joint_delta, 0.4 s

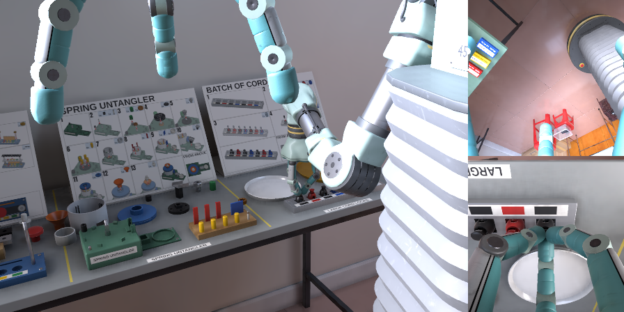R joints 25 -5 78 114 31 -146 -15, 229 -480 50, 0 -1 -100, 97 -24 0, 2, tips 0 -10 147, 8 4 145, -8 4 146. L joints 123 37 -109 80 -105 118 -90, 538 263 496, 0 0 -100, 0 -100 0, 142, tips 0 82 147, 71 -41 147, -71 -41 147. Torso joints 471. Base. Camera 536 581 553, -12 -93 -34, -99 15 -5

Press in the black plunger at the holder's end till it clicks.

R503501504499499496498502t500500500i501501502m499501501 L500496500497500501500500 B500500500
